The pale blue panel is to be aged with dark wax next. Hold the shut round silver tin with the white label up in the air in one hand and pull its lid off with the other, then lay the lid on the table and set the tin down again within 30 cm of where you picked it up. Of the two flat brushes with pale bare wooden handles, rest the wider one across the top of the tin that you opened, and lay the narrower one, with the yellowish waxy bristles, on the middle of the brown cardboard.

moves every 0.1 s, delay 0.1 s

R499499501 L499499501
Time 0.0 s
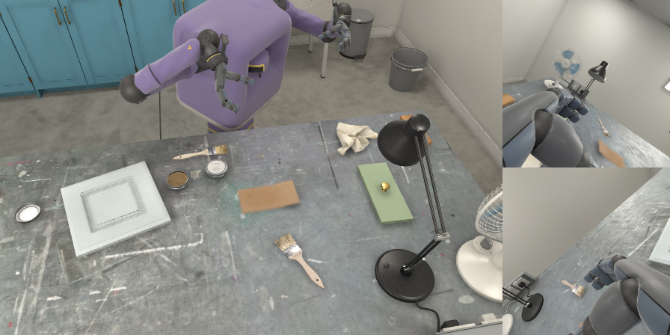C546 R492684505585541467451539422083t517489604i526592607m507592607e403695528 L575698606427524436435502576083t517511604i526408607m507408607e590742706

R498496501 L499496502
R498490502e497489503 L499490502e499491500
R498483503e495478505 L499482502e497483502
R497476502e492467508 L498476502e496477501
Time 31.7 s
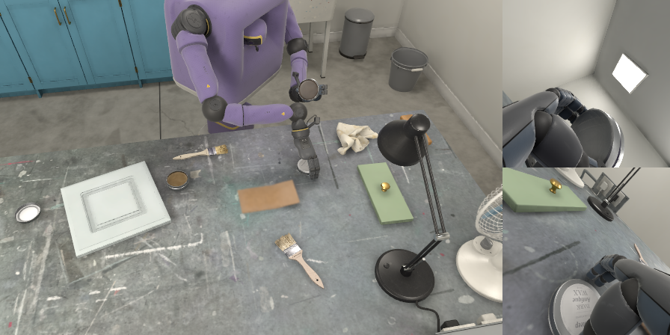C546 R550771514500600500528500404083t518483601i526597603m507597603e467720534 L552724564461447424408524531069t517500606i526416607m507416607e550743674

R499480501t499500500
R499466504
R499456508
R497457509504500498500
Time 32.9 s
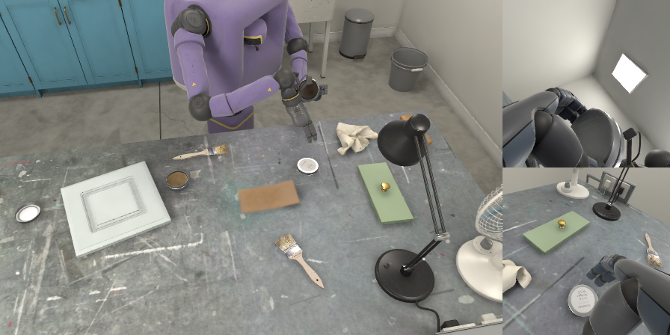C546 R547736528521591536531529410083t517484601i526597603m507597603e457713527 L552724564461448424408524531069t517500606i526416607m507416607e550743674

R493469520516500491500
R494469520516500491500
R494470520516500491500
R495475519516500491500
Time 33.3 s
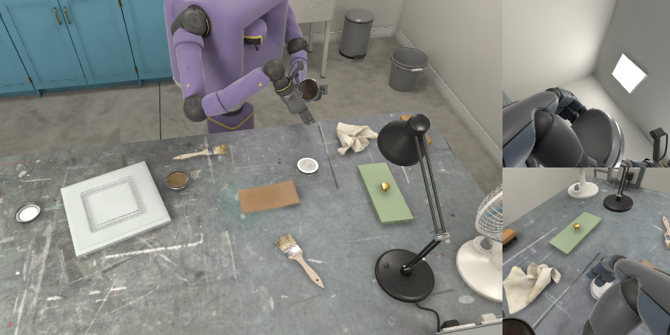C546 R544721538535573559537547420083t517484601i526597603m507597603e452713527 L552724564461448424408524531069t517500606i526416607m507416607e550743674

R497480517516500490500e491505502
R502489522512500493500
R507496532506500496500
R511504535 L500498502
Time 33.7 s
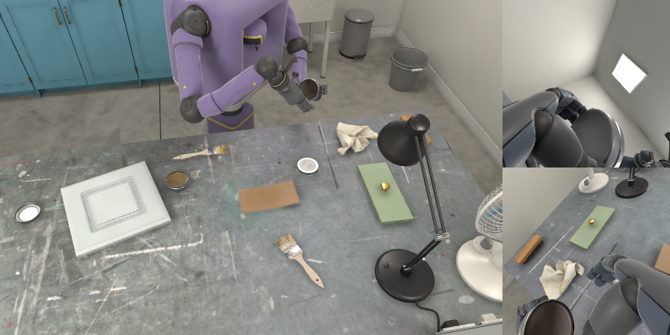C546 R544714546543555571543557430083t517484601i526597603m507597603e449715527 L552724563461448424408524531069t517500606i526416607m507416607e550743674

R512510529501499500500
R510512522
R508509516500500500500
R505505510
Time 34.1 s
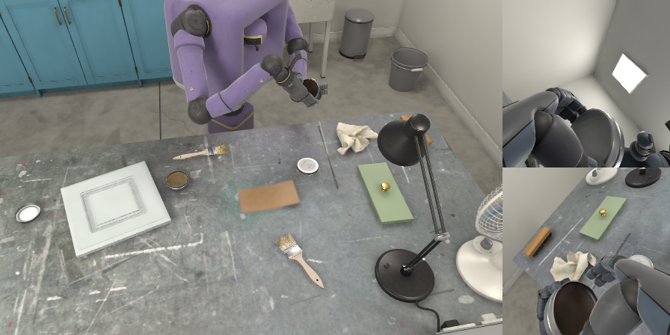C546 R549718558542554573544558431083t517484601i526597603m507597603e455720531 L552724564461447424408524531069t517500606i526416607m507416607e550743674

hold
hold
hold
hold
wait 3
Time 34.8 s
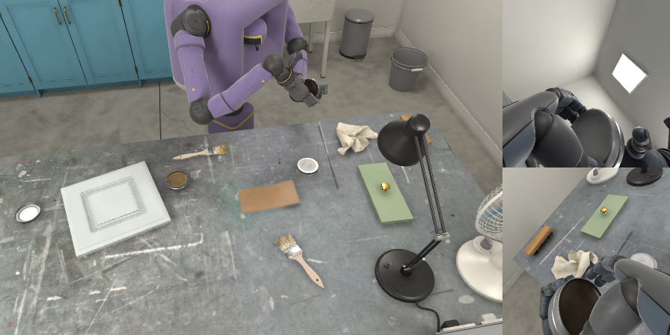C546 R550719559543554572544557431083t517484601i526597603m507597603e456721532 L552724564461447424408524531069t517500606i526416607m507416607e550743674

Rt500505503i500494503m500494503
Rt500512504i500489503m500489503
Rt500512504i500489503m500489503
Rt500511502i500490501m500490501
Rt500506501
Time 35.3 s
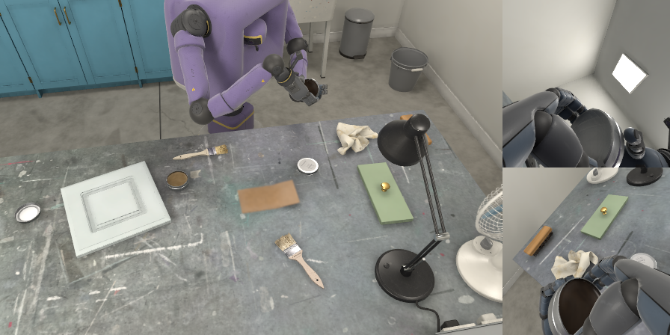C546 R550719559543554572544557431081t517492605i526588606m507588606e456721532 L552724564461448424408524530069t517500606i526416607m507416607e550743674

Rt500503500i500499500m500499500
R499498501t500503501i500492501m500496501
Rt501526501i500476499m500487501
Rt502547495i500462493m500479499
Rt503552492i500461491m500479499
Rt503555491i500457487m500474496
Rt503557490
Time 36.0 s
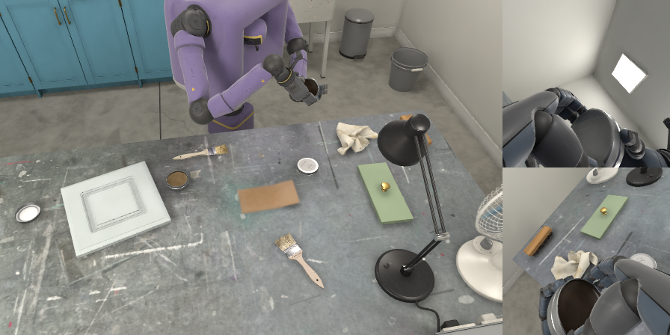C546 R550719559543554572544557431069t517497606i526582607m507582607e456721532 L552723564461447424408524531069t517500606i526416607m507416607e550743674

hold
Ri500458488
hold
Lt503460495i500531496m500517500
Lt501488501i500509500m500505500
Lt500501500i500499500m500499500
Lt500503500i500496500m500496500
Lt500504499i500494500m500494500
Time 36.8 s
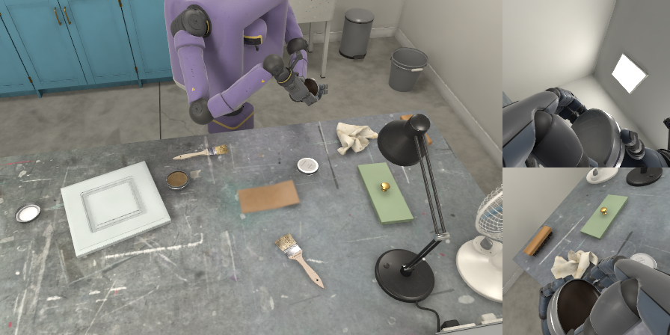C546 R550719559543554572544557431069t517497606i526582607m507582607e456721532 L552723564461447424408524530073t518503606i526415607m507415607e550743674

Lt499511496i500488497m500489497
Lt499513496i500491498m500492498
Lt499509497i500495498
L500500504t500503499
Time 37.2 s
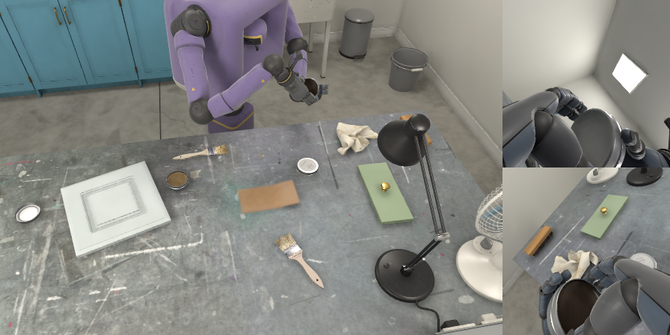C546 R550719559543554572544557431069t517497606i526582607m507582607e456721532 L552724564462448424408524530083t517515603i526404605m507404605e550743674

L505505511t500499500
L510512521
L517516531
R497500499499500500500 L522517537501499500500
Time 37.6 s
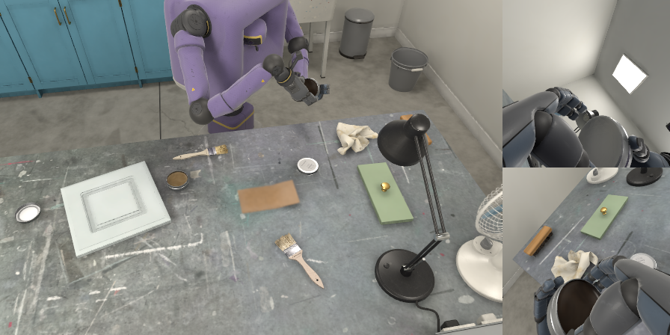C546 R550719559543554572544557431069t517497606i526582607m507582607e456721532 L554726568462448424408524530083t517515602i526404605m507404605e552744678

R487503491496497501500 L522511535504497498500
R475507482492495501500 L520506531508495497500
R466510474488493501500 L520501530512493496500
R460513470486492502500 L522498532515491494500
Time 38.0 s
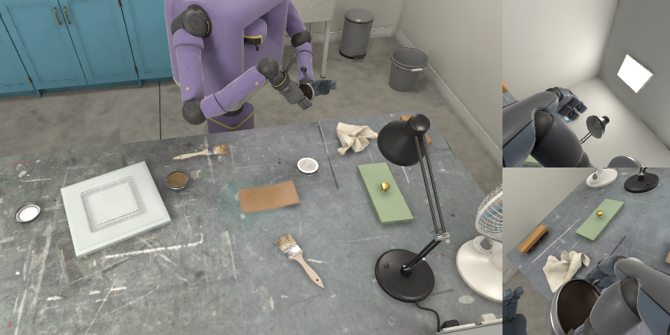C546 R543722553539561570547552429069t517497606i526582607m507582607e450720530 L565732584465456418407524528083t517515602i526404605m507404605e556744693

R459513469486492503500 L525496534515491494500e504495544
R459513469486492503500 L527497535515491494500
R459513469486491502500 L527497535515491494500
R459513470486491502500 L527497535515491494500
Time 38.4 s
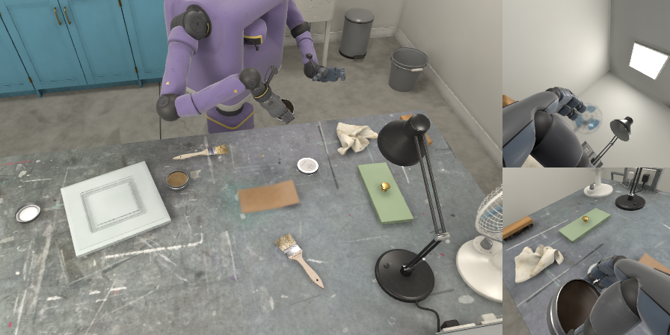C546 R525729539528576559554538425069t517497606i526582607m507582607e430713527 L576732598474480406406526521083t517515602i526404605m507404605e557743712

R461513471486492502500 L526497534514491495500e488497531
R463513472487492502500t504558491 L524497532513492495500e493494528
R463513472488493502500 L523497531514492494500e511480530
R461513471487493502500 L525497532514491494500e525466532
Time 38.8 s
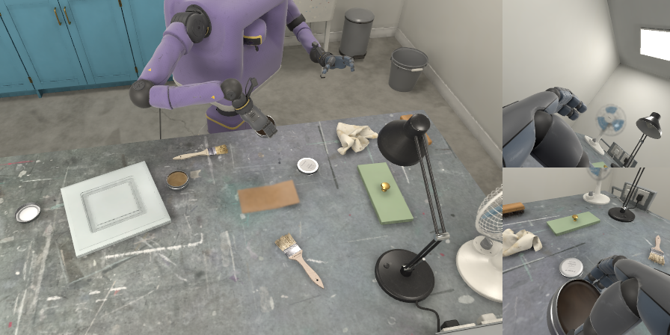C546 R508735525519587546563525426069t517497606i526582607m507582607e410699527 L588732612485502401406530515083t517515602i526404605m507404605e553741727

R461513471486492503500e483423503 L526497533515491495500e527459531
R461512471487492503500e495428504 L526497533515491495500e523458528
R460512470487492502500e499445507 L526498533515491494500e521456525
R459512468486492501500 L526498533515491494500e517456522
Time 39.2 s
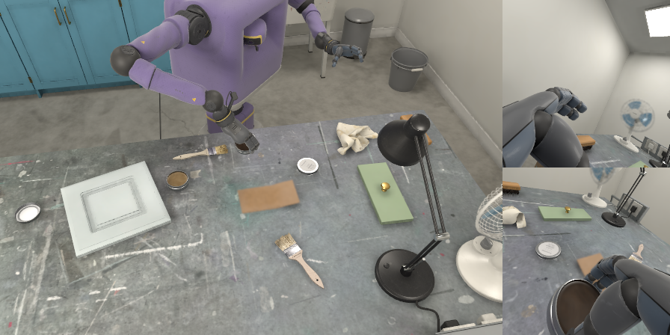C546 R491742512511595530571514431069t517497606i526582607m507582607e402669528 L600732626499525403407535510083t517515602i526404605m507404605e563724741

R458513468485492502500 L527498534515491495500
R458514469485491502500 L527498534515491495500
R463515474486491502500 L526498533515491494500
R470515479486492502500 L525497532515491494500
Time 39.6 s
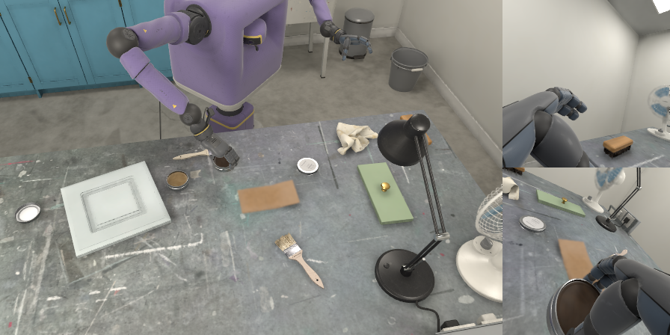C546 R473749497505599509579501439069t517497606i526582607m507582607e402656531 L612732641515546412409541506083t517515602i526404605m507404605e568706750

R477521484490494501500 L523497530514492495500
R482529487 L520498526512493496500
R487533491499500501500 L517499521510494496500
R493530495 L514498517508495497500
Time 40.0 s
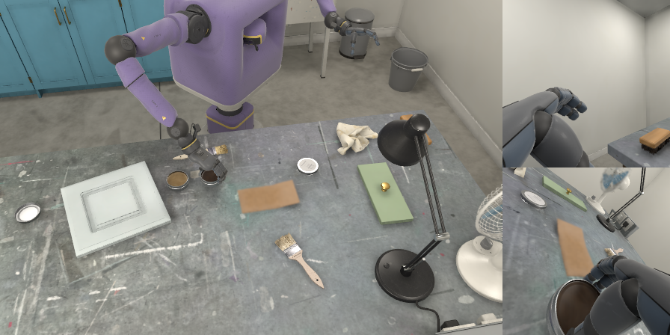C546 R463760490504600498583496445069t517497606i526581607m507582607e399662531 L622732653528560425411546504083t517515602i526404605m507404605e569694754

R498522499 L509498512505497498500
R499516501 L503499506
R500508501
R499506501500500500500t505557491m500476497
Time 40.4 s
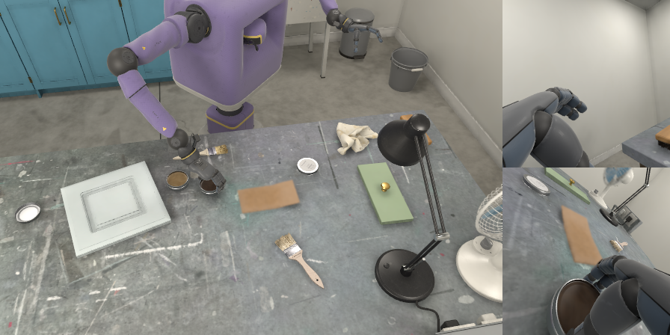C546 R462768489503600498583496445069t516497606i526581607m507581607e399672530 L626732657532564430412548504083t517515602i526404605m507404605e569691755

hold
hold
hold
hold
hold
